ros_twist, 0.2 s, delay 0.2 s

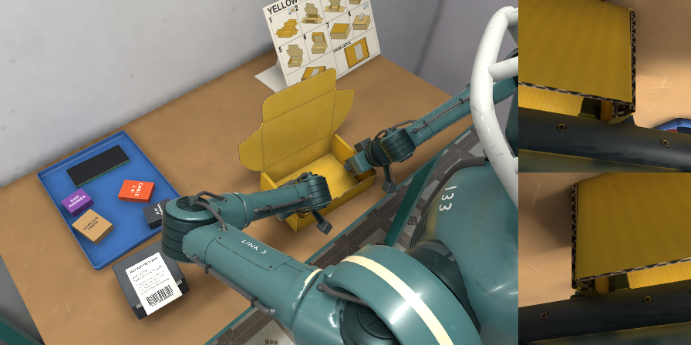R 461 -181 24, 52 0 -85, 0 100 0, 9. L 459 54 25, 51 0 -86, 0 100 0, 9. Base. Camera 3 416 879, 52 -34 -78, -55 -83 -1

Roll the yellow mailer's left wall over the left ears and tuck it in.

right_twist: {linear: {x: 0.000, y: 0.000, z: 0.000}, angular: {x: 0.00, y: 0.00, z: 0.00}}
right_gripper: {position: 0.007}
left_twist: {linear: {x: 0.003, y: 0.001, z: -0.033}, angular: {x: 0.00, y: 0.00, z: 0.00}}
left_gripper: {position: 0.009}
cmd_vel: {linear: {x: 0.000, y: 0.000}, angular: {z: 0.00}}
